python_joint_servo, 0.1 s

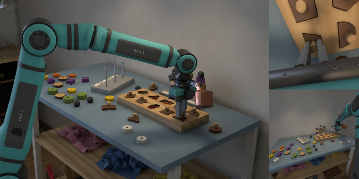R joints 6 11 96 0 73 63, 752 -76 875, 0 1 -100, 93 36 0, 17. Camera 119 -1398 1512, 29 89 -34, 95 -31 1
arm.servo_j([0.111, 0.186, 1.676, 0.005, 1.277, 1.093])
arm.gripper.move(0.017)

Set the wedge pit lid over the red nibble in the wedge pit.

arm.servo_j([0.110, 0.187, 1.678, 0.005, 1.276, 1.103])
arm.gripper.move(0.030)
